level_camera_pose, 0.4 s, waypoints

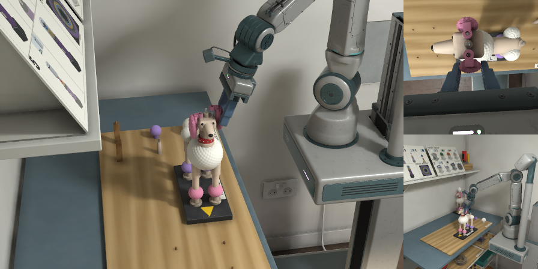R 52 753 1299, -32 95 -5, -19 -1 98, 34. Camera 1037, 0 53 85, 100 0 0
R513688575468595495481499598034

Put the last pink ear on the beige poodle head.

R513690575468595495481499598025
